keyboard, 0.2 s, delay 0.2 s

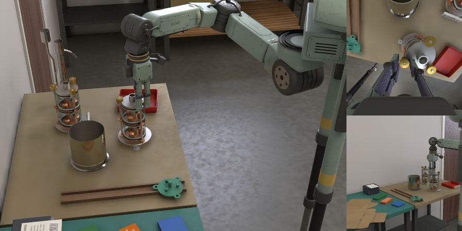R -103 856 1323, 0 100 0, -42 1 91, 25. Base. Camera 1026, 0 57 82, 100 0 0

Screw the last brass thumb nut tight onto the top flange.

> a2 w4 x1
